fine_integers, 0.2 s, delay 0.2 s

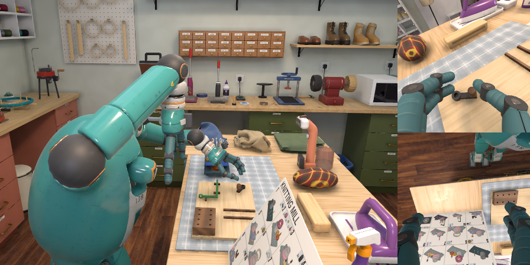R 306 -257 1219, 0 0 -100, 0 100 0, 126, tips 0 -75 146, 12 74 147, -12 74 147. L 490 227 978, 79 -26 -56, -46 -85 -26, 29, tips 0 23 145, 12 -22 146, -12 -22 146. Base. Camera 435 -989 1540, -9 95 -30, 100 9 1
30643,-25711,121880,35,31376,43,12610,0,-7490,14558,1151,7366,14673,-1152,7366,14673,48987,22750,97789,-26369,8561,-14765,2864,0,2349,14548,1152,-2227,14644,-1151,-2222,14636,0,0,0

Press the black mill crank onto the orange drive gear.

30668,-25729,121862,33,31378,54,12610,0,-7487,14559,1152,7361,14675,-1151,7361,14675,49676,23663,98320,-28469,3016,-9832,2862,0,2322,14537,1152,-2171,14665,-1151,-2205,14638,-4,-1,-1
